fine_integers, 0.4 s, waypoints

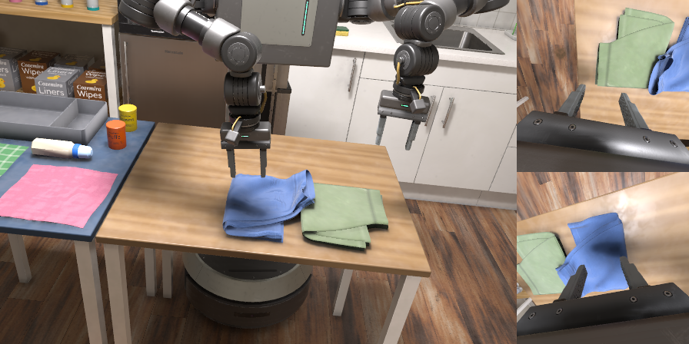R 556 -99 139, 2 13 -99, -15 -98 -13, 60. L 515 258 211, 0 0 -100, -31 -95 0, 62. Base. Camera 1491 -213 723, -84 12 -53, 9 99 9
55566,-9893,13878,-30069,2212,-134,6040,51540,25825,21108,-31025,4898,32,6155,0,0,0

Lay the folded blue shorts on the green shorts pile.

57031,-14182,13203,-29641,2155,-238,6040,51536,25848,21108,-31021,4898,34,6155,1,0,4
